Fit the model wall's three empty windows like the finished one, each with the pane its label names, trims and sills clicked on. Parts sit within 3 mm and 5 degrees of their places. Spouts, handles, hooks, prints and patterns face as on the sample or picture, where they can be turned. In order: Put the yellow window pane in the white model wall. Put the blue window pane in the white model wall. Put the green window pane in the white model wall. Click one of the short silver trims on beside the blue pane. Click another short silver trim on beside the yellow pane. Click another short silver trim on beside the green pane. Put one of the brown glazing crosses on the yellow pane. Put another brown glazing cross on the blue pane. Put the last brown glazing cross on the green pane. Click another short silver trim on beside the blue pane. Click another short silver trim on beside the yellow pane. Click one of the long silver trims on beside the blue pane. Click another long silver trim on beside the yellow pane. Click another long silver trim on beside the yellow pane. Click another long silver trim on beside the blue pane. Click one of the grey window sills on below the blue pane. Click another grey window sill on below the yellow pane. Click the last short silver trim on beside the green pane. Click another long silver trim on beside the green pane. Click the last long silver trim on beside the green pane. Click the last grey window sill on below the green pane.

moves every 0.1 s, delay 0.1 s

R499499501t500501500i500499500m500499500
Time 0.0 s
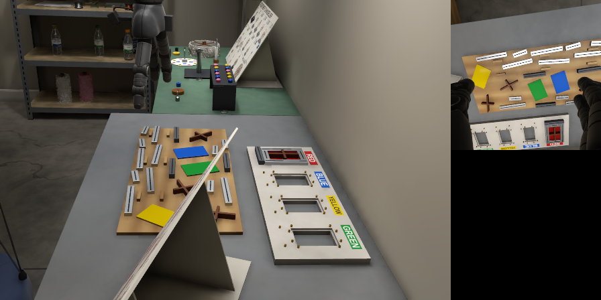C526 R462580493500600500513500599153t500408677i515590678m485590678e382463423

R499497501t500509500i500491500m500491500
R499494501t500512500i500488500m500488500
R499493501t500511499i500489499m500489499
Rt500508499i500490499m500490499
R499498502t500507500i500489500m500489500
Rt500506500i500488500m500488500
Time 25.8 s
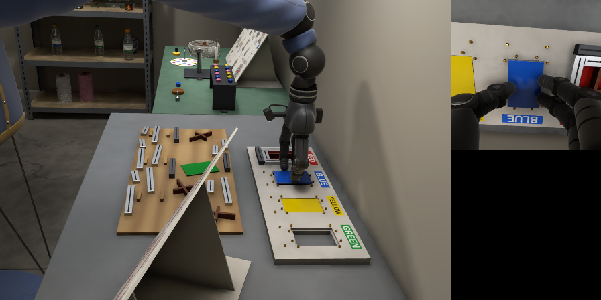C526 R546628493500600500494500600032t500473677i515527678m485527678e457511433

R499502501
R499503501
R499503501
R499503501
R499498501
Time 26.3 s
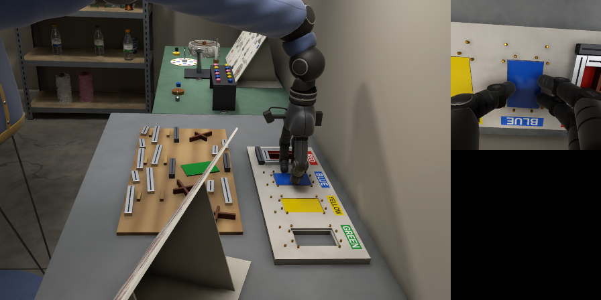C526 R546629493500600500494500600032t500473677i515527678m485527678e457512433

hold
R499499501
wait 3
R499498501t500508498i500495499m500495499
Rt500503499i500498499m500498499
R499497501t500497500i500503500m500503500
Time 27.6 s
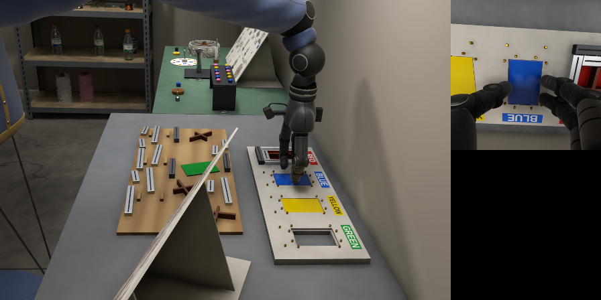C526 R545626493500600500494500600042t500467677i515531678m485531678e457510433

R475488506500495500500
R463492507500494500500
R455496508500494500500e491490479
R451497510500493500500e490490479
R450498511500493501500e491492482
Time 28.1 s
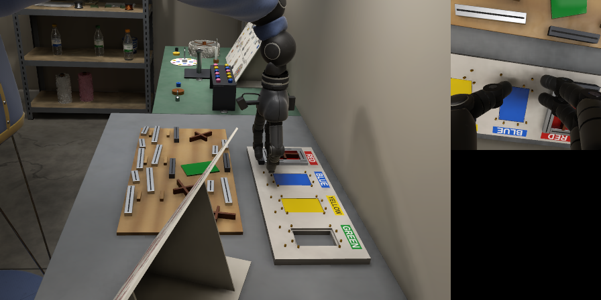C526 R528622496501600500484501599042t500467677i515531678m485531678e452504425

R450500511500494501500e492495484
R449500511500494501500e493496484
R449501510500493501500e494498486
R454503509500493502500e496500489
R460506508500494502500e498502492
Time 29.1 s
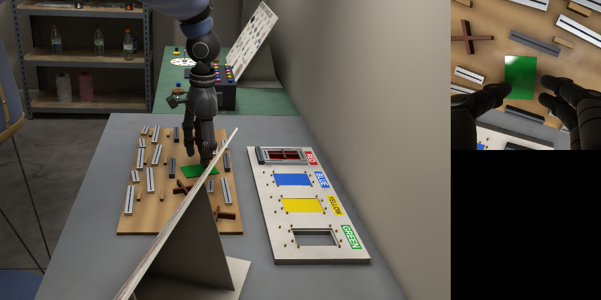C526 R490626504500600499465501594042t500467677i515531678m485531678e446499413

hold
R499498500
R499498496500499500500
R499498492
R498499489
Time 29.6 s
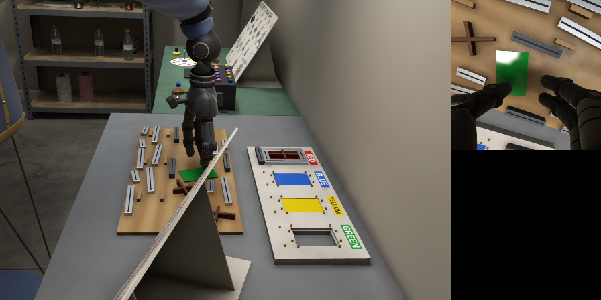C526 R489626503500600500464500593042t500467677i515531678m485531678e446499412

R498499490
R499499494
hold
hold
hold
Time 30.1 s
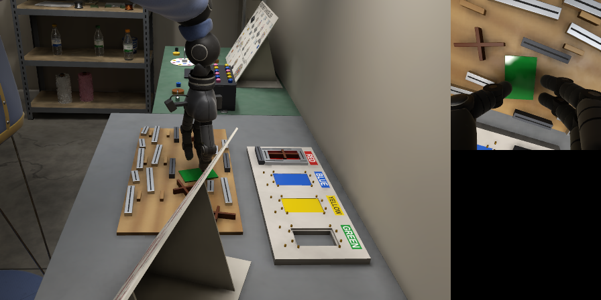C526 R489626499500600500464500593042t500467677i515531678m485531678e444499408

R499499498
R499499496
R498499495
R498499495
hold
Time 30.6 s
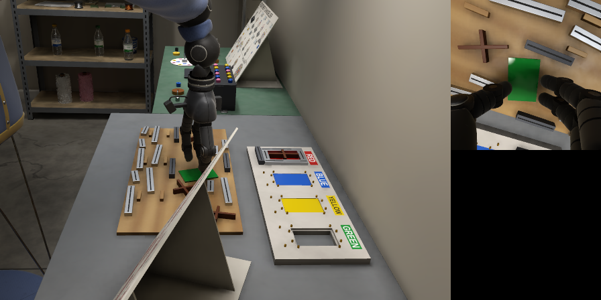C526 R489626497500600500464500593042t500467677i515531678m485531678e444500407

hold
hold
R499500500
R499502500
R499504500500499499500e501502499
R499505501e501502499
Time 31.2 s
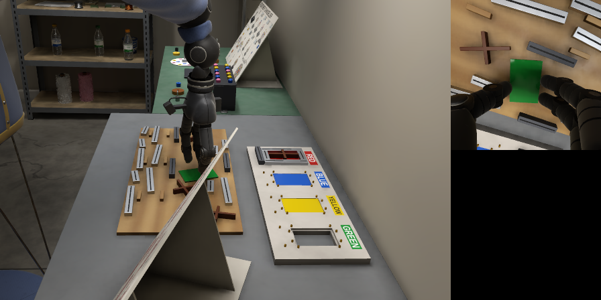C526 R489626496500600500464500593042t500467677i515531678m485531678e443500406

R499504501
R499504501
R500504501
R499505501
R499505501
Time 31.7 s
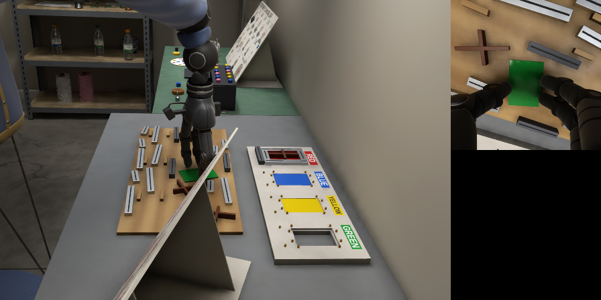C526 R489629496501600500463500593042t500467677i515531678m485531678e444501406

R499504501
R499503501
R499498501
hold
Rt500501500
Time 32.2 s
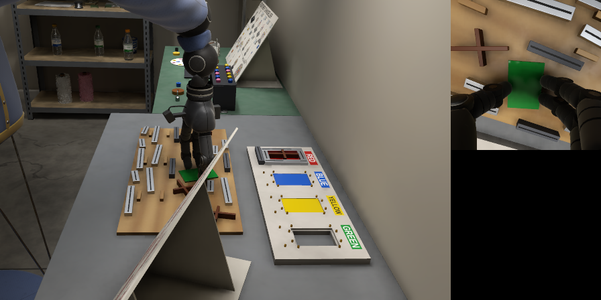C526 R489631496501600500463501593042t500467676i515531678m485531678e445502406

hold
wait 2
Rt500505500i500495500m500496500
hold
R499500500t500505500m500496500
Rt500505500i500495500m500496500
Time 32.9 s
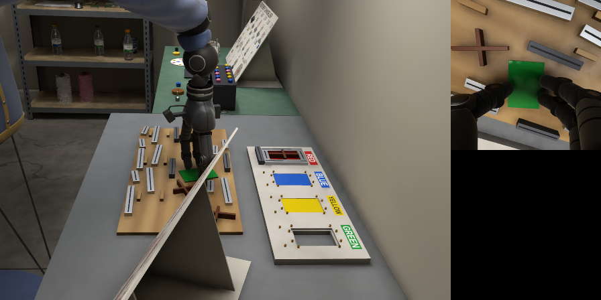C526 R489631496501600500463500593036t500470677i515529678m485529678e445502406

Rt500505500i500495500m500501500
Rt500499500i500495500m500501500
Rt500502500i500498500m500499500
R500501501500500500500t500505498i500496498m500496499
Rt500508498i500494498m500494499
Rt500509497i500493498m500494498
hold
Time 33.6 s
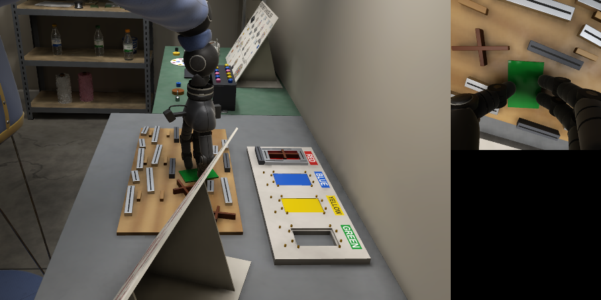C526 R489631496500600500463500593032t500473677i515528678m485528678e445502406

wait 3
R499498501
R499495501
R499490501
R499486500
R503485497500501500500
R509485491500503500500
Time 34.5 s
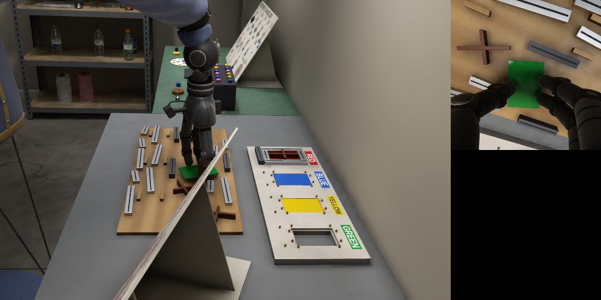C526 R489627496500600500463500593032t500473677i515528678m485528678e443500405

R519488482500504500500
R527491474500505500500e495500490
R534495468500505500500e495501489
R537497464500505500500e497504491
R538499463499505500500
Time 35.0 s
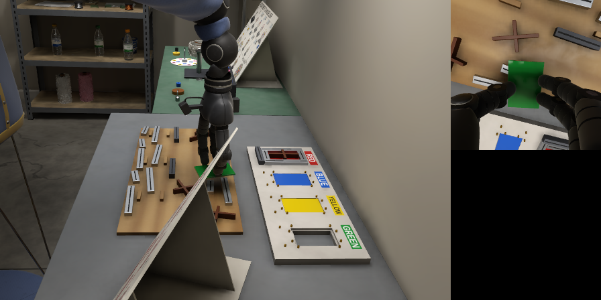C526 R501622484500600501470499595032t500473677i515528678m485528678e440499401

R539499463499505499500
R539499463499505499500
R538499463499505499500e503507499
R538499463499505499500e504506502
R538498463500505499500e506508504
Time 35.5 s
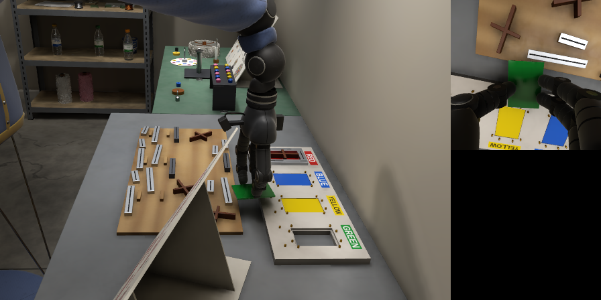C526 R522622463499600500479499598032t500473677i515528678m485528678e440502398

R539499462499505499500e508511506
R538501463499505499500e510513509
R534507467499505499500e512515511
R530511472499505499500e512518511
R521511480499505499500e511518509
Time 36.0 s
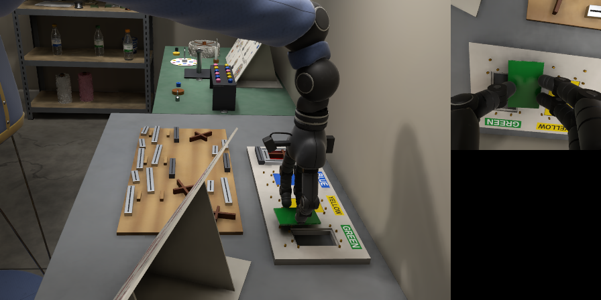C526 R542624442499600501489499599032t500473677i515528678m485528678e444507401

R513507488499503499500e507513506
R505502496
R500500500
hold
hold
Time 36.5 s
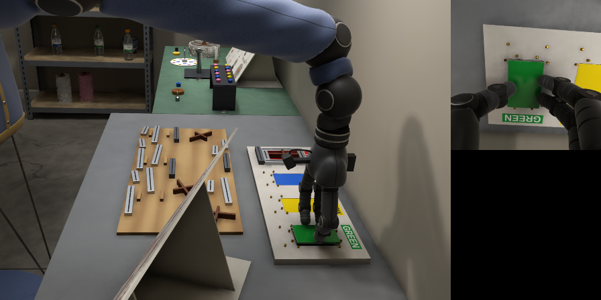C526 R549628435500600500493500600032t500473677i515528678m485528678e447511403

hold
R499500502
R498501502500501499500
R498502501
R499503501500500500500
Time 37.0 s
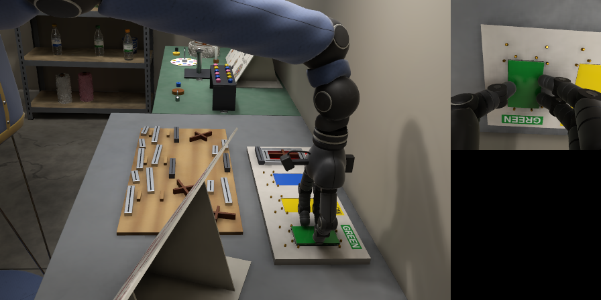C526 R549629435501600500494500600032t500473677i515528678m485528678e447512403

R499503501
R499502501
R499498501
hold
hold
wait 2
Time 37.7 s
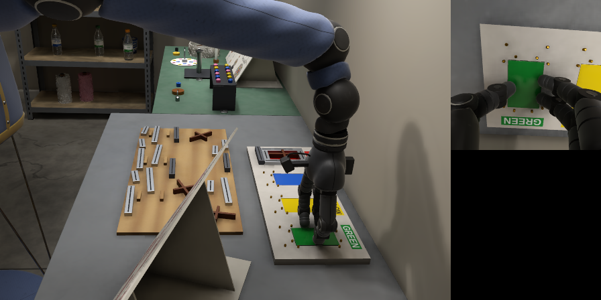C526 R549629435500600500494500600032t500473677i515527678m485528678e447512403

hold
Rt500507498i500494499m500495499
R499497501t500502499i500498499m500498500
Rt500496500i500502500m500502500
R499496501t500494500i500504500m500504500
R499493501t500494500
R499490501500499500500t500505500i500496500m500496500
R496487503500496500500t500512500i500488500m500488500
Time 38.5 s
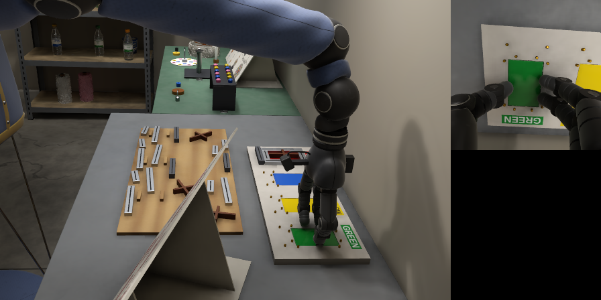C526 R549628435500600500494500600040t500468677i515530678m485531678e447512403

R493486506500492500500t500512500i500488500
R487488510500487500500t500502500i500498500m500499500
R482492515500483500500t500505499i500496499m500497499
R478495518500482500500t500501500i500499500m500499500
R476498520500482500500t500505499i500496499m500496499
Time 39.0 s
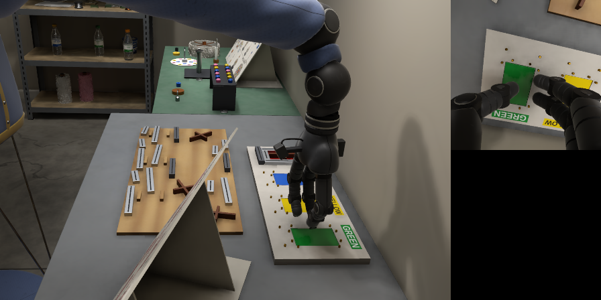C526 R544623439500600500475500597021t500478677i515521678m485522678e444506401

R475498520500483500500t500505498i500495499m500495499e495490498
R475499520500483500500t500500501i500499500m500501500
R475498521500482500500t500501500i500499500m500499500
R475498521500482501500t500498501i500501501m500499501e498506492
R475498521500482501500t500501499i500499500m500499500e499508492
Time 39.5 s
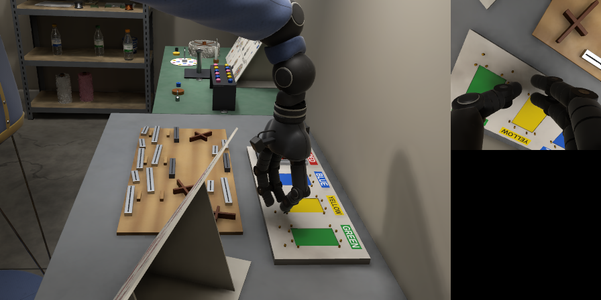C526 R531622450501600500444501583013t500482676i515517677m485518677e439499399

R476500519500482501500t500499501i500500501m500499501e498501496
R476498521501482500500e497495499
R475498521501483500500
R475498520500483500500
R475498521500482501500
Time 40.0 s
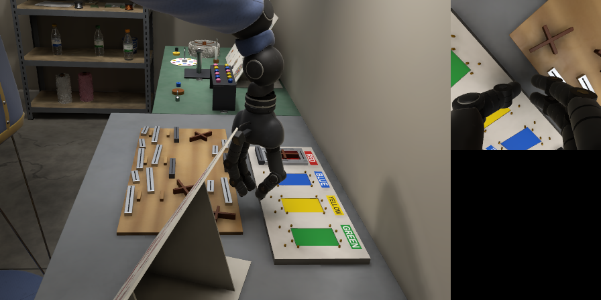C526 R518623461501600500420501559013t500481677i515517679m485517678e437498396

R475499521500482501500
R475500521500482500500
R475500520500483500500e499493505
R476500519500483501500
R478502519500482501500
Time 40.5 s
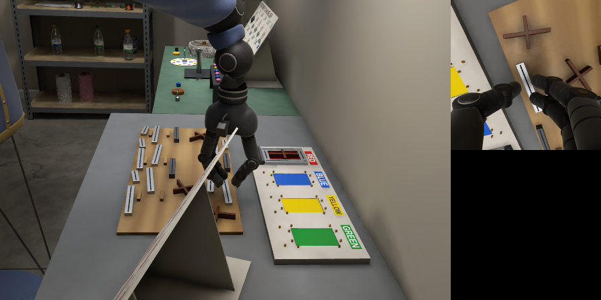C526 R505623472501600500404501529013t500481677i515517679m485517678e436494398

R480505517501483500500
R485506512501486500500
R491504507500489500500
R496502504500494501500
hold
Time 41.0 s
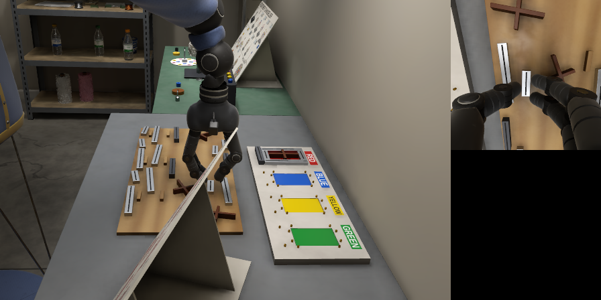C526 R497626479501600500400501501013t500481677i515517679m485517678e436492400

R499499501500500500500
hold
hold
R499501501
R499504501t500505500i500495500m500495500
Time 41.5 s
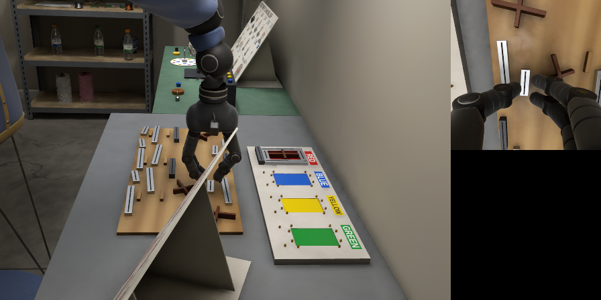C526 R496626480500600500400500499013t500481677i515517679m485517678e437492400

R499506501t500506500i500494500m500494500
R499506501t500506500i500494500m500494500
R499504501t500506499i500494499m500494499
R499502501t500502499i500498499m500498499
Rt500505498i500496498m500496498
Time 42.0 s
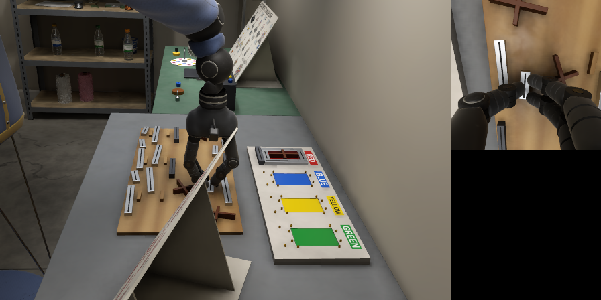C526 R496629480500600500400500499000t500488677i515510678m485511678e438494400

Rt500510496i500492497m500493497
Rt500514494i500489496m500489496
Rm500490496
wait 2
R500497501
R500494501
R499490501e497494501
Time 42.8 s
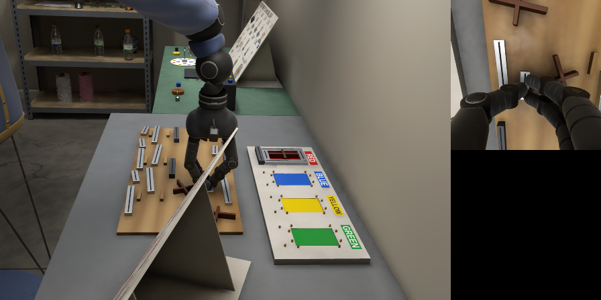C526 R496629480500600500400500499000t500491676i515508678m485508678e438495400

R499486501
R503484503500499500500
R510486504
R520489507500499500500
R528491510
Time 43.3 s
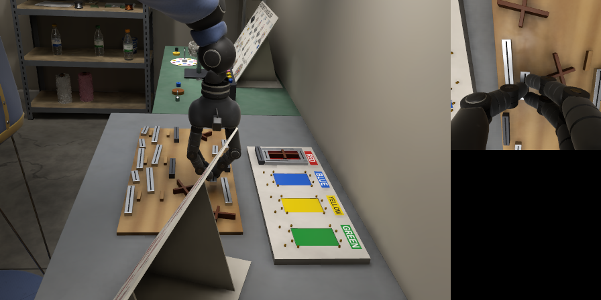C526 R498623480500600500400500498000t500491676i515508678m485508678e436491402

R534495513499499500500
R537498514499498500500e516505530
R539500514e517508530
R539501514500499499500e517511529
R536505513500499499500e516513528
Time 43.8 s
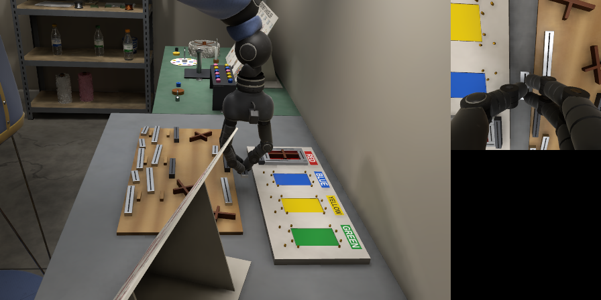C526 R517621486499600500400499496000t500491676i515508678m485508678e444492416

R531508511500499499500e515515525
R522507508500499498500e511512518
R512504505500499498500
R504501503
hold
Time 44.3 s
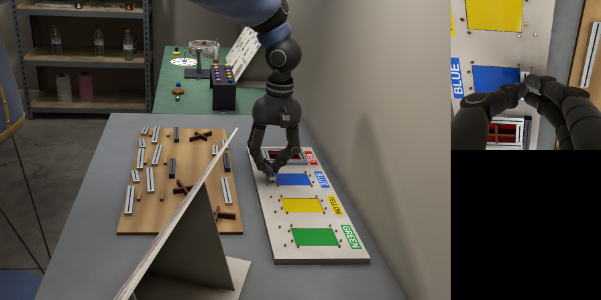C526 R532625491500600500400500494000t500491676i515508678m485508678e450497427

hold
hold
R500500501
R500502502
R500503502
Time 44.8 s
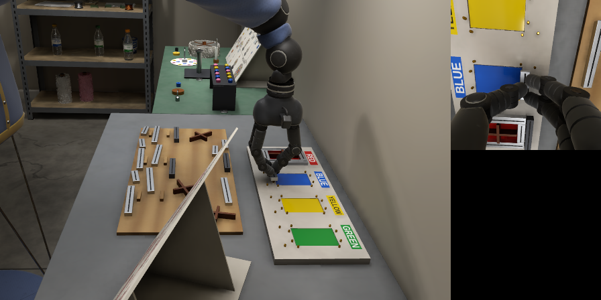C526 R533625491500600500400500494000t500491676i515508678m485508678e450498427

R500502502
R499501501
R498501501
R499502501
R499504501
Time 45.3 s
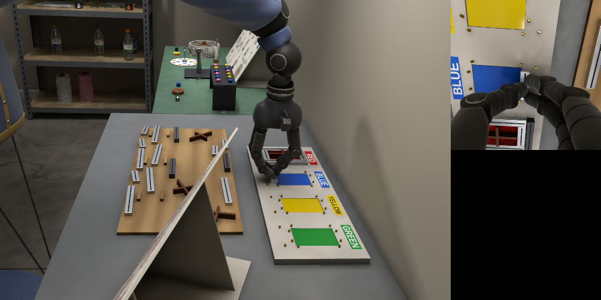C526 R533627491500600500400500494000t500491676i515508678m485508678e451499428

R499504501
R499506501
R499508501
R499510501
R499512501
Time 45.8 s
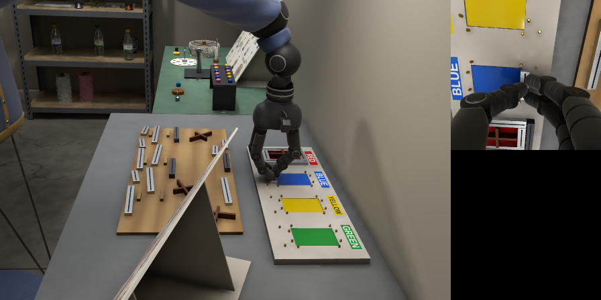C526 R533628491501600500400501494000t500491676i515508678m485508677e451500428

R500514501
R499516501
R499518501
R500500501500500500500
hold
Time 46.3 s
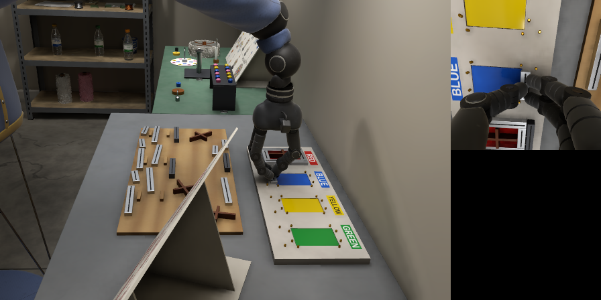C526 R533628491501600500400501494000t500491676i515509677m485509677e452500428

hold
hold
hold
hold
R499499502500499500500
R499497502
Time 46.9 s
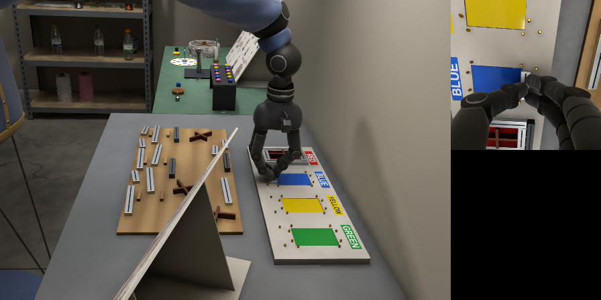C526 R533628491501600500400501494000t500492676i515509678m485509678e452500428

R499496501
R498495501
hold
hold
R499496501500500500500i500490495
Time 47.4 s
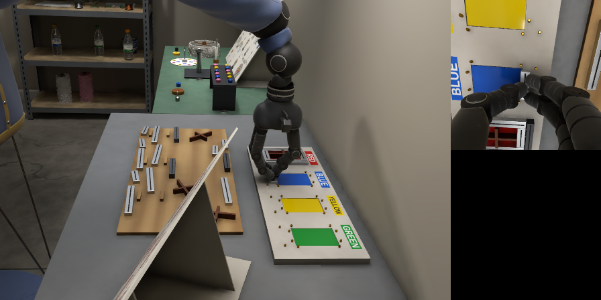C526 R533628491500600500400500493000t500491676i515508678m485508678e451499428

Rt500507496i500494497m500495497
Rt500498499i500503499m500503499
R499494502t500491500i500508500m500508500
R499492501t500490501i500509500m500509501
R498492502i500507501
R495491505
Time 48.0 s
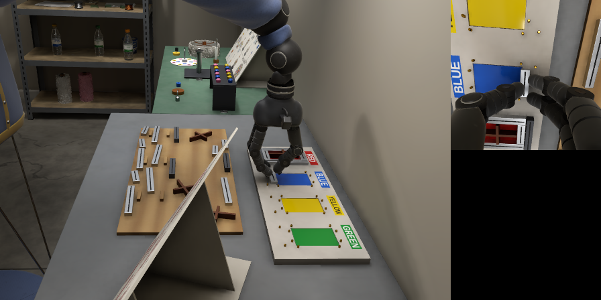C526 R533626492500600500400500493007t500484676i515514678m485514677e451498428

R490490511500501500500t500499500
R481493520
R471497528500501500500
R464499535500502500500e501498508
R462499538e502497511
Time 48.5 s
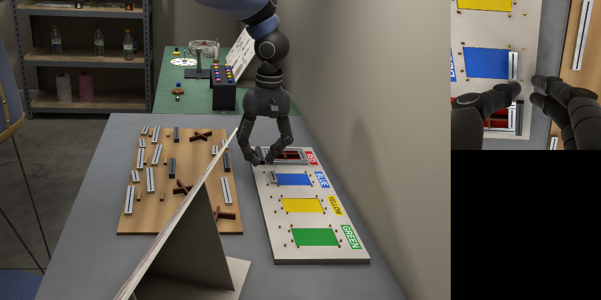C526 R525622500501600500400501495013t500481676i515517678m485517678e450496428

R460499540500501501500e503500512
R460500539500502501500e504502513
R463504536e505504514
R469506532500501501500
R477506523500501501500
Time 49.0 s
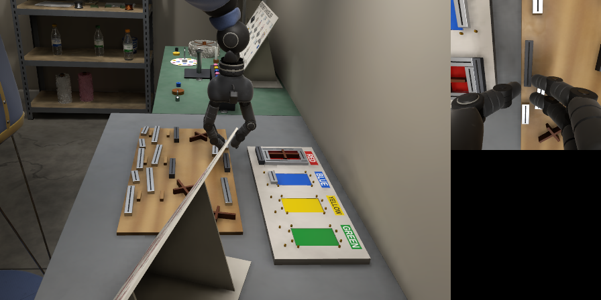C526 R505623521501600500400501498013t500481676i515517678m485517678e451494435

R486504515501501500500
R493502507501501500500
hold
hold
hold
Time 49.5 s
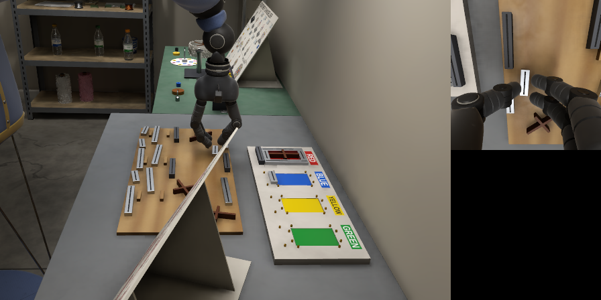C526 R498626528500600500400500500013t500481676i515517678m485517678e452496438

R500502501
R500505502t500504500i500496500m500496500
R499506502t500505500i500495500
R499506501i500495500m500495500
R499505500t500505500i500495500m500495500
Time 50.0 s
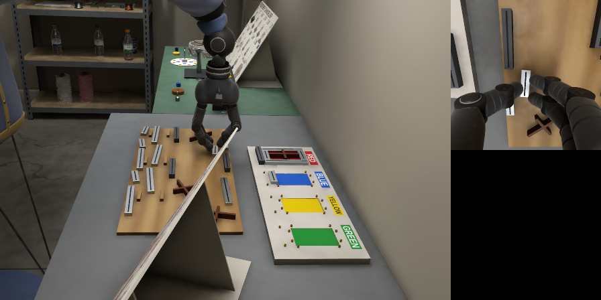C526 R498628528500600500400500500006t500485676i515513678m485514678e453497438

R499503501t500505500i500495500m500495500
Rt500505500i500495500m500495500
Rt500503499i500497499m500498499
Rt500508497i500492497m500494498
Rt500512494i500489495m500490496
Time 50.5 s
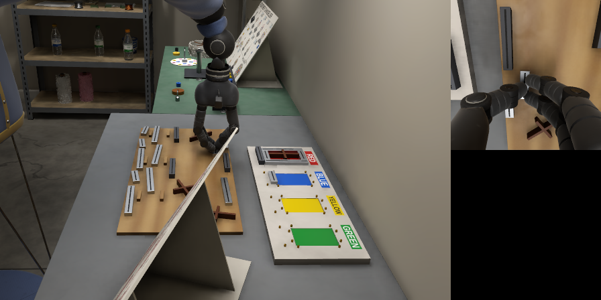C526 R498629528500600500400500500000t500491676i515508678m485508678e453498438

R499500500t500514493i500488495m500489495
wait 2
R499497501
R499495501
R499490501
R499486500
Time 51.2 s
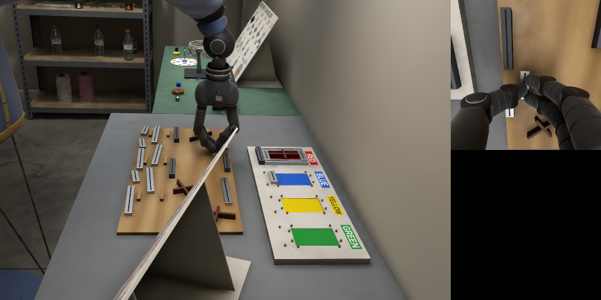C526 R498629528500600500400500500000t500491676i515508678m485508678e453498438

R502484495
R507485489500499500500e495492495
R514488478e494493489
R519492468500499500500
R524495459500499500500
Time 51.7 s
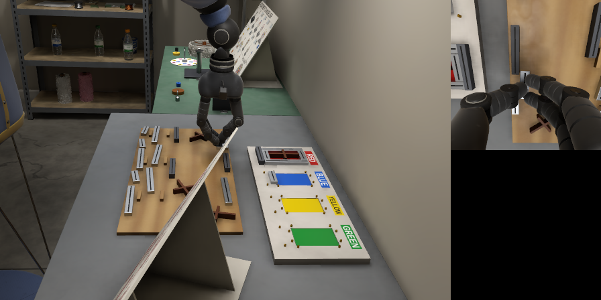C526 R501622522500600500400500499000t500491676i515508678m485508678e450493434

R526497455499499500500
R527499453499499500500
R527499454e495501480
R527499453500499499500e495501482
R527498453
